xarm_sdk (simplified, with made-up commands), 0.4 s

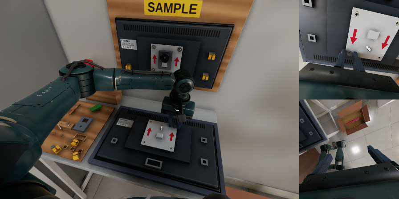R 305 -325 317, 0 0 -100, 0 -100 0, 110. L 480 90 75, -1 0 -100, -11 99 0, 22. Base. Head 24 41. Camera 106 34 530, 69 31 -66, 41 -91 0
right.set_servo_cartesian([304.8, -325.0, 316.9, 179.7, 0.2, 0.0])
right.set_gripper_position(850)
left.set_servo_cartesian([480.1, 90.0, 75.0, -179.9, -0.3, -173.5])
left.set_gripper_position(174)
base.move(0.0, 0.0, 0.0)
head.move(24.0, 41.2)

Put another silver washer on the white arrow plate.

right.set_servo_cartesian([305.1, -324.7, 316.9, 179.7, 0.2, 0.0])
left.set_servo_cartesian([479.6, 99.5, 89.6, -179.9, -0.3, -173.5])
